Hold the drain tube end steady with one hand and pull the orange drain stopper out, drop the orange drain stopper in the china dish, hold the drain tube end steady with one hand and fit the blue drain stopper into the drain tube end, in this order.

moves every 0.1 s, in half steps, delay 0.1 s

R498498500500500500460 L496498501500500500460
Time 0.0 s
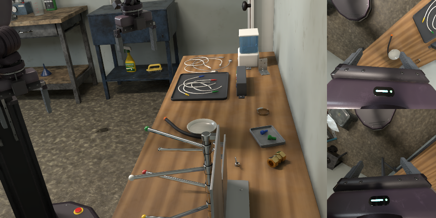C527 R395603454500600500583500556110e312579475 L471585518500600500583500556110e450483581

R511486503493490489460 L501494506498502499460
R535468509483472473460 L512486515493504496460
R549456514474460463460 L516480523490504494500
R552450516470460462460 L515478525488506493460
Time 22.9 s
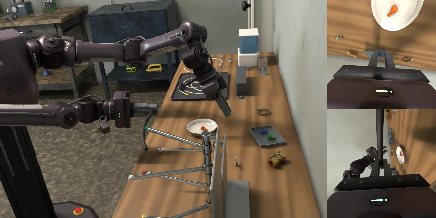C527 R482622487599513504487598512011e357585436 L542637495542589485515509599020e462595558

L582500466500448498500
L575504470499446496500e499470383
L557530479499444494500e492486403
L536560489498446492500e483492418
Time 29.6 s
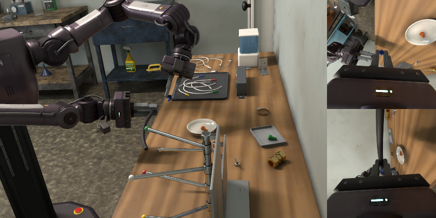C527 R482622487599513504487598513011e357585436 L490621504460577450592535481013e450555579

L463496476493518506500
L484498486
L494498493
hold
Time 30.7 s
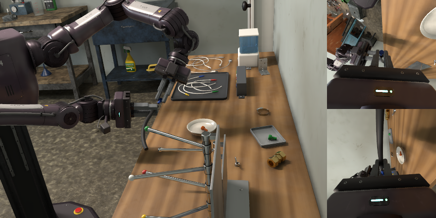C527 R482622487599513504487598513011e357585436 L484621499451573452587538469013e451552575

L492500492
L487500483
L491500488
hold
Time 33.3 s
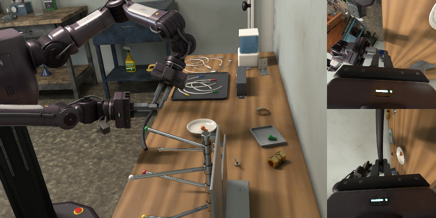C527 R482622486599512503488598513011e357585436 L481621491452573452587537469013e453554574

hold
hold
R500496516 L491496498
R499498511500498500500 L495496505498500500500
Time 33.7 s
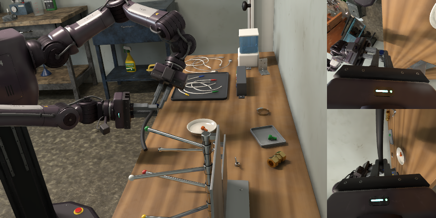C527 R482622486599512503488598513011e357585435 L481621491452573453587537469013e453554573

R500498506 L498498507
R499500502 L500498506
R498498499 L497498503
L495498497
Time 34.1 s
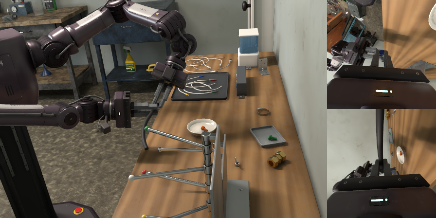C527 R482622487599512504487598512011e358585436 L482621492451573452587537468013e453554574

hold
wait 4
R496498501500500500515
hold
hold
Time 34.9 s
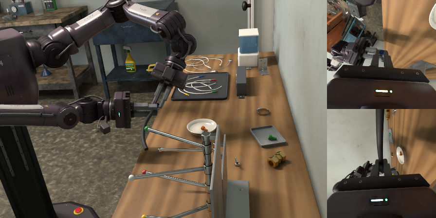C527 R482622487599512504487598512011e357585436 L481621492451573452587537468013e453554574

hold
hold
hold
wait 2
R460490498
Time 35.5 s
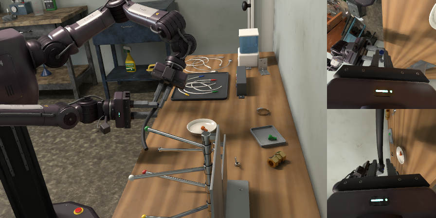C527 R482622487599512504487598512026e357585436 L481621492451573452587537468013e453555574

R427480496 L497498503501498498500
R433474495e470478462 L497500513501492496500
R458476496e482478480 L498504525500488494500
R471478501 L500510531500488494500
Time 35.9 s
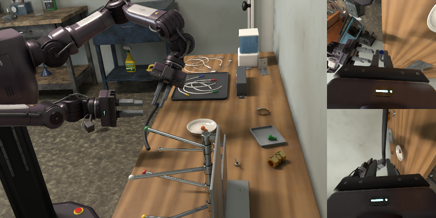C527 R470618485599512504487598513026e352581429 L482622493455574450589535472013e452556576

R473478499 L500510531500488492500
R472478497 L497510528502488491500
R466470494 L496510532501484489500
R455460493 L499514546501478487500e447472551
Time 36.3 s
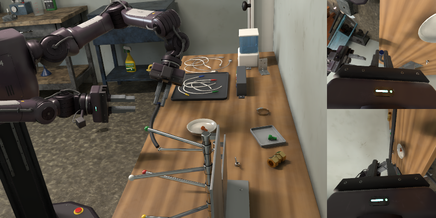C527 R465614485599513504487598512026e348578425 L482625499464577447593530481013e449563585

R451456496 L501516553498474486500e435466554
R467468498 L502520564498470484500
R485486500 L506522573497466482500
L507526577495464481500
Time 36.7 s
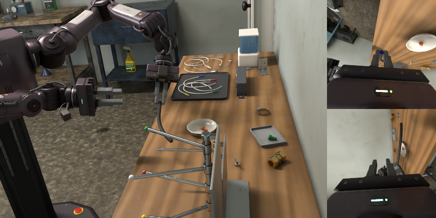C527 R457606484599512504487598512026e342574420 L483629512485580441598519501013e434556598

L506530573493464481500
R498500500 L505540561494466483500
L503554545494470485500
L503568526497482488500e489510507
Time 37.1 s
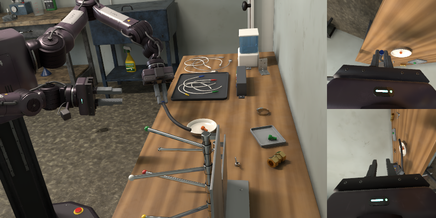C527 R457606484599512504487598512026e342574420 L485637526512577437596507527013e416556608

L501574510e523510494
L499556502500498500500
L498528500
L497514503
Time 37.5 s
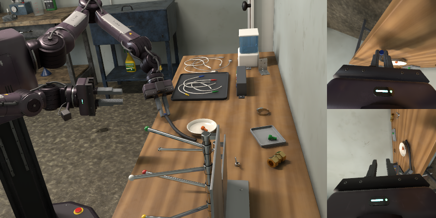C527 R457607484599513504487598513026e342575420 L486651529518576437595504532013e417559609

L496510501500500500514
L496506501
hold
hold
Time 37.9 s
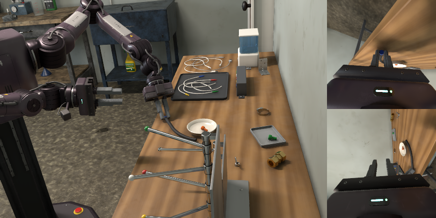C527 R457606484599512504487598512026e342574420 L486653529518576437595504532013e418559608

hold
hold
hold
hold
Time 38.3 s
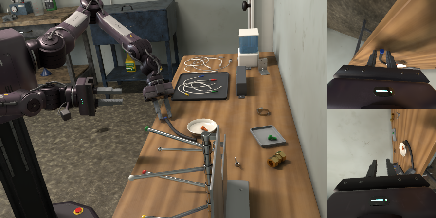C527 R457606484599512504487598512026e342574420 L486653529518576437595504532027e418559609

hold
hold
hold
L500498500
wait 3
L490450525
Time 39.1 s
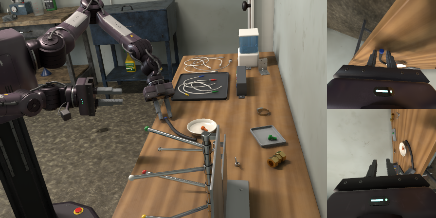C527 R457606484599512504487598512026e342574420 L486653529518576437595504532027e418559608

L483400546
L481376540
L488380519
L496424507
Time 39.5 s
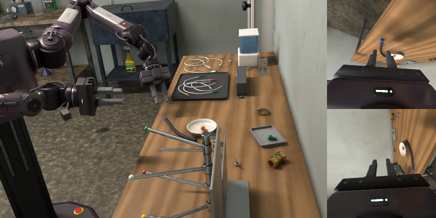C527 R457606484599512504487598512026e342574420 L484636535519576437594504533027e405552610

L498474500
hold
hold
hold
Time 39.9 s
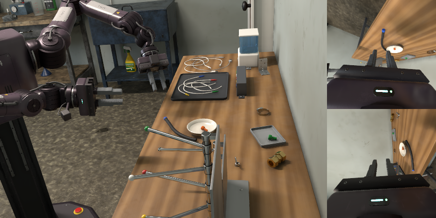C527 R457606484599512504487598513026e342575420 L484626536518576437594504533027e401550610

hold
hold
hold
hold
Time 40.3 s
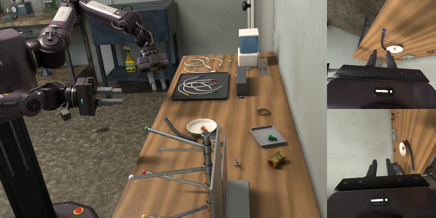C527 R457606484599512504487598512026e342575420 L483626536518576437595504532027e401550610

hold
hold
hold
hold
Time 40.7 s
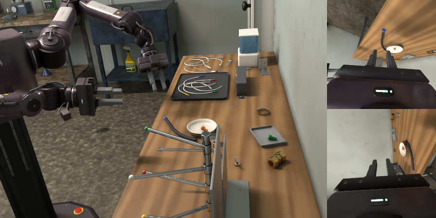C527 R457606484599512504487598512026e342575420 L483626536518576437595504532027e401550610

hold
hold
hold
hold
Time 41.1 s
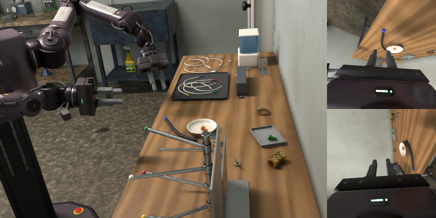C527 R457606484599512504487598512026e342575420 L483626536518576437595504532027e401550610

done
